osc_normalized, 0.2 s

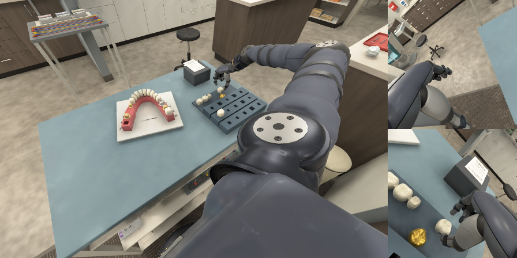R 421 -700 49, 0 1 -100, 100 -6 0, 26, tips 15 19 124, 16 75 126, 6 44 74, -10 40 66, -21 39 59. L 460 240 311, 0 0 -100, -100 0 0, 96, tips 15 12 123, 21 -106 124, 4 -106 125, -13 -107 122, -28 -104 102. Base. Head -52 52. Camera 97 -59 567, 38 -48 -79, -78 -62 0

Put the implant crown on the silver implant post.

[-0.003, 0.001, -0.080, -0.001, -0.001, 0.023, 0.58, -0.003, 0.017, 0.000, -0.003, -0.024, 0.000, 0.000, 0.000, 0.000, 0.000, 0.000, 0.000, 0.000, 0.000, 0.000, 0.000, 0.000, 0.000, 0.000, 0.000, 0.000, -1.00, 0.000, 0.000, 0.000, 0.000, 0.000, 0.000, 0.000, 0.000, 0.000, 0.000, 0.000, 0.000, 0.000, 0.000, 0.000, 0.000, 0.000, 0.000, 0.000, 0.000]
